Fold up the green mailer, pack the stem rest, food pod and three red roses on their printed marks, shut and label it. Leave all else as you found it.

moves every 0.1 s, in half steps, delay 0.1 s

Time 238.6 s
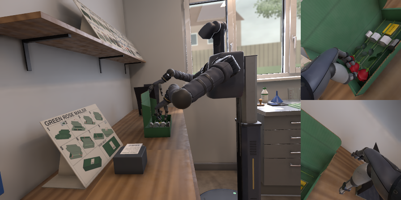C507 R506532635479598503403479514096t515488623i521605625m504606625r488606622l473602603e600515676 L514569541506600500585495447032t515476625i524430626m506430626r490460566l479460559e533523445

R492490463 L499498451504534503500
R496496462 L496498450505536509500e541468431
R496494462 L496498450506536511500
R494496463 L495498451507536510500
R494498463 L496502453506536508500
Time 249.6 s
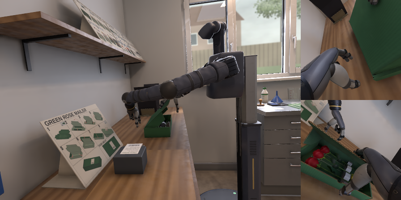C507 R528558569478597503404477514096t515485621i521609623m504609623r487610620l472608600e554527643 L470575540510599499498499400070t515495625i524411625m506411625r491460566l478461559e521515467

R498470488494500471500t500509503i500495502m500498501e482474491 L503490406506490503500
R499468489495500473500t500502501i500497501m500498501r500497501e477458494 L532496418514490506500
R503464492497500472500t500511503i500494502m500497501e476446497 L559500428525492509500
R505462493497500472500t501522503i500489503m500494501e478444498 L579502440533494512500
R508464494497500477500t500502500i500501500m500499500e483446502 L582508459535494511500
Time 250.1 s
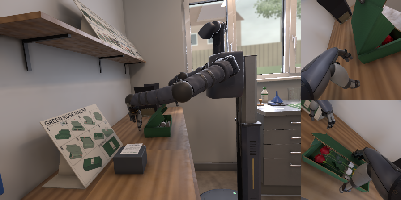C507 R529549566504600500401504514090t515498625i521601625m504605625r488607621l472605602e548515642 L480573518502598518506517402070t515495625i524411625m506411625r491460566l478461559e537519437

R509470495498500483500t500490498m500502500e487450500 L577514478536496508500
R509474500499500489500i500507498e491460500 L569520498539500505500
R510478502498500492500e496468505 L563524508539500502500
R510480502498500492500e498472505 L560526511538500500500
R510480502499500494500e498474501 L557524511535500502500
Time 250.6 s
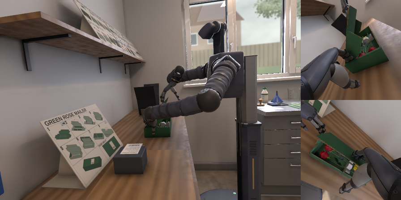C507 R533542565516599498402516514096t515488623i521606624m504606625r488607621l472605602e546505643 L499578518497586551506551414070t515495625i524411625m506411625r491460566l478461559e557529424

Re499482503 L536516508522500502500
R502496499
L499502503
hold
hold
